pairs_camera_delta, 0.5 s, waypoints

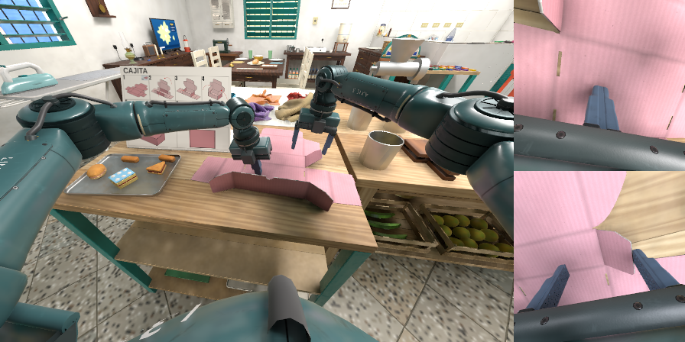R 175 -79 575, -7 75 66, 97 19 -12, 92. L 5 0 557, 22 65 72, 95 1 -31, 0. Base. Camera 1191, 0 -77 -64

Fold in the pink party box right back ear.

R: position x=-44 y=-7 z=+7 rotation rx=+1.9 ry=-6.6 rz=+7.4 grip=-40 | L: position x=+0 y=+14 z=+12 rotation rx=-0.8 ry=+0.0 rz=+0.4 | base forward=+0 left=+0 turn_left=+0.1
